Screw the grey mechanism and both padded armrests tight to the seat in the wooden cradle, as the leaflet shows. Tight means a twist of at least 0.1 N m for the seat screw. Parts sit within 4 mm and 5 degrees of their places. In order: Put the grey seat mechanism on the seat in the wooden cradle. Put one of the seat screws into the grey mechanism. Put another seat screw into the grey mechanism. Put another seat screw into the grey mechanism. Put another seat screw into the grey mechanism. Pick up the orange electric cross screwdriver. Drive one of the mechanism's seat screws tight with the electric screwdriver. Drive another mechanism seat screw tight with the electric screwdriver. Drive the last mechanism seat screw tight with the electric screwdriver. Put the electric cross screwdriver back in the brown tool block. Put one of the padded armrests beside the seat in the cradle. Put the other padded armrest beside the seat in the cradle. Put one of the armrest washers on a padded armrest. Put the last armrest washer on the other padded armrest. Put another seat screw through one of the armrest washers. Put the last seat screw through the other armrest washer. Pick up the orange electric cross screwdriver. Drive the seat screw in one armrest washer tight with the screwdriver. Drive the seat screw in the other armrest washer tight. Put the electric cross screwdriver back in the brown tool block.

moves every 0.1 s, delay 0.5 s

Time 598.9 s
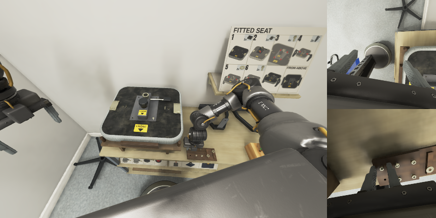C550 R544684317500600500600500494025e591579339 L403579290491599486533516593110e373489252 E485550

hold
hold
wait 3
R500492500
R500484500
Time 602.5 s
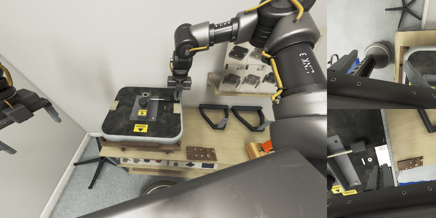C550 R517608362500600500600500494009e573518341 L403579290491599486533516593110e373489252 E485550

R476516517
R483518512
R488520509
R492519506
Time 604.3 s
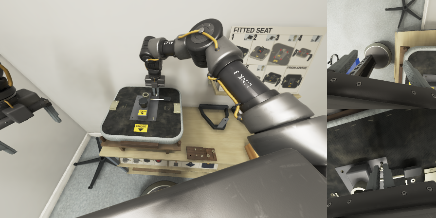C550 R488622383500600500600500494009e532533341 L403579290491599486533516593110e373489252 E485550

R500506500
R501506500
R500506500
R500506500
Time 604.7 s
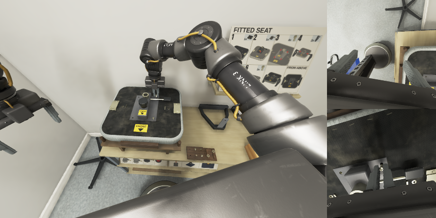C550 R488624383500600500600500494009e532535342 L403579290491599486533516593110e373489252 E485550

R500506500
R500505500
R500503500
hold
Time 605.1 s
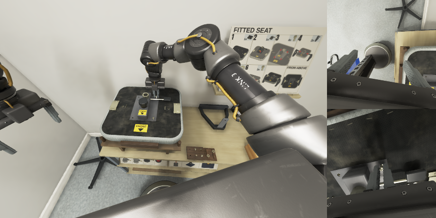C550 R488626383500600500600500494009e532536342 L403579290491599486533516593110e373489252 E485550

hold
R500502500500500500510
hold
hold
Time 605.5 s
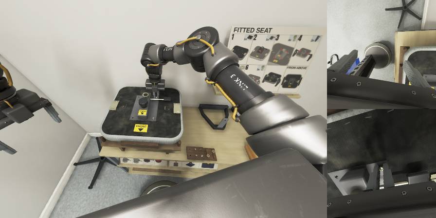C550 R488628383500600500600500494009e532538342 L403579290491599486533516593110e373489252 E485550

hold
R500500500
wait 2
R500491500
R500482500
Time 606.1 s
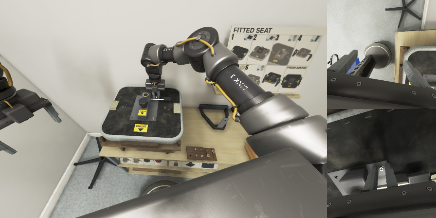C550 R488629383500600500600500494019e532538342 L403579290491599486533516593110e373489252 E485550

R501477499
R504479497
R510482492
R517484488
R528486479
R538488472500500500506
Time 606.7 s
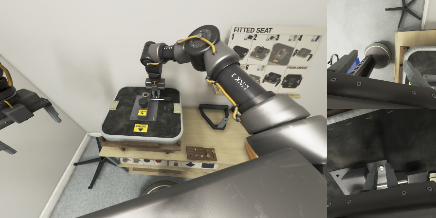C550 R488626383500600500600500494019e532536342 L403579290491599486533516593110e373489252 E485550

R545491467
R547495465
R548499464
R547503464
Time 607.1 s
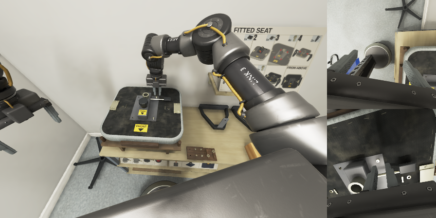C550 R491618380500600500600500494019e538530342 L403579290491599486533516593110e373489252 E485550

R546508464
R545513464e546503493
R543519463
R539523462
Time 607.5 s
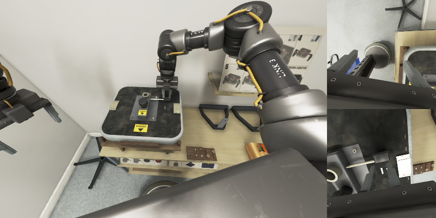C550 R507615368500600501600500494025e560524344 L403579290491599486533516593110e373489252 E485550

R534529462
R530534463
R526539464
R522542465
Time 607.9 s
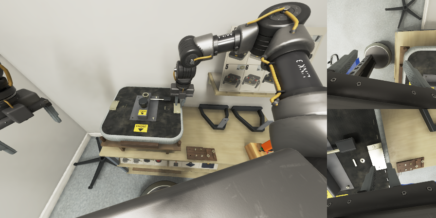C550 R525617355500600501600500494025e580525342 L403579290491599486533516593110e373489252 E485550

R518544465e507533503
R515545466
R513546467
R511547467
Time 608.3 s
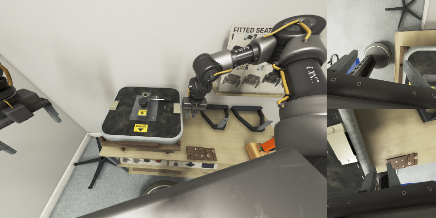C550 R539628340500600501600500494025e593532340 L403579290491599486533516593110e373489252 E485550

R509546468e502550498
R508544470e505553493
R507539473
R507532477
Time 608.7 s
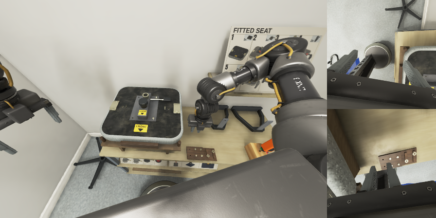C550 R546645327500600501600500494025e597546341 L403579290491599486533516593110e373489253 E485550

R505524482
R503516488
R501508494
hold
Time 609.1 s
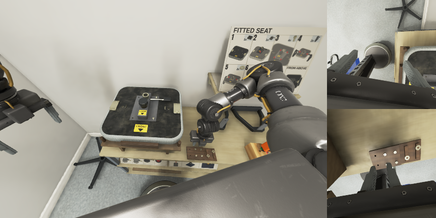C550 R550663314500600500600500494025e597565340 L403579290491599486533516593110e373489252 E485550

hold
hold
R501509500
R501517500
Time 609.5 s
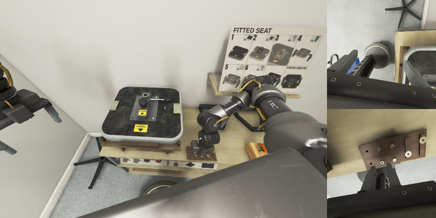C550 R552674307500600500600500494025e598576337 L403579290491599486533516593110e373489252 E485550

R501520499
R500516500
R500513500
R500510500
hold
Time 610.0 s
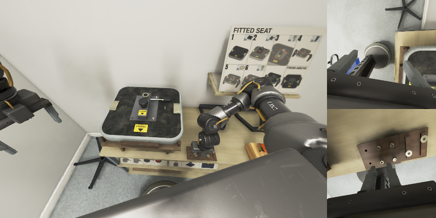C550 R552675306500600501600500494025e599577337 L403579290491599486533516593110e373489252 E485550

R500502500
hold
R500500500499500500474
hold
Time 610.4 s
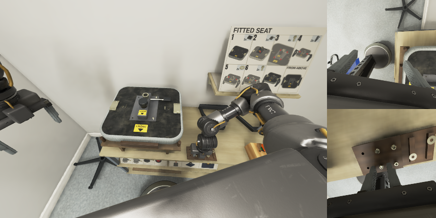C550 R553682306500600500600500494025e600582335 L403579290491599486533516593110e373489252 E485550

R500500500
hold
hold
hold
hold
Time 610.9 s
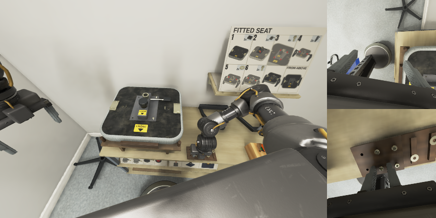C550 R553684306500600500600500494025e600583334 L403579290491599486533516593110e373489252 E485550

hold
R500493500
R500485500
R500479501
R500479501e497484507
R499479502e496482508
R498479504500501500500e496481508
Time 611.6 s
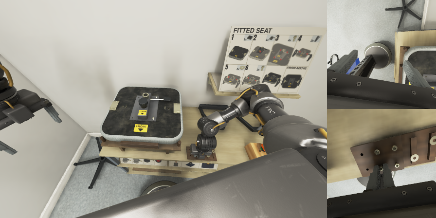C550 R553683306500600500600500494009e600583334 L403579290491599486533516593110e373489252 E485550

R497475509
R496470514
R492463523500501500500
R489459529500502500500
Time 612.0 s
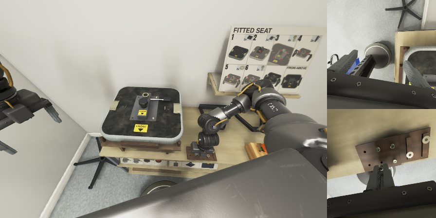C550 R553676307500600500600500494009e600579336 L403579290491599486533516593110e373489253 E485550

R487455533500503500500
R487453531
R486451529500503499500e493453503
R485450525e492452502
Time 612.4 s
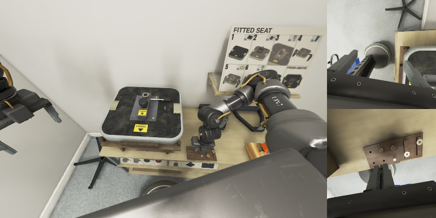C550 R551665311500600500600500493009e599570339 L403579290491599486533516593110e373489252 E485550

R484449524500502500500
R483449524500502500500
R480451525500503500500
R477454526499503500500e483460496
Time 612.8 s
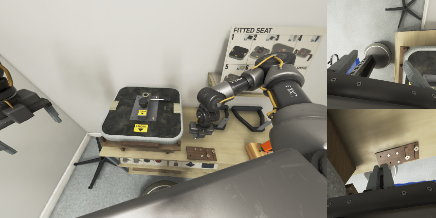C550 R546648323499600500599501490009e598554341 L403579290491599486533517593110e373489252 E485550

R472460527499503500500e475459496
R469465528500502500500e471464497
R468473524501502500500e471477500
R472479520
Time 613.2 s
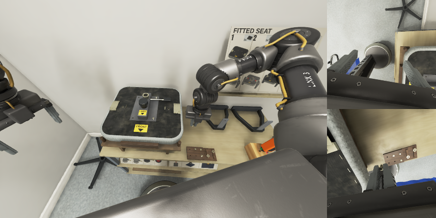C550 R540628333500600500599500487009e596537340 L403579290491599486533517593110e373490253 E485550

R479487515500501500500
R485491511500501500500
R492496506
hold
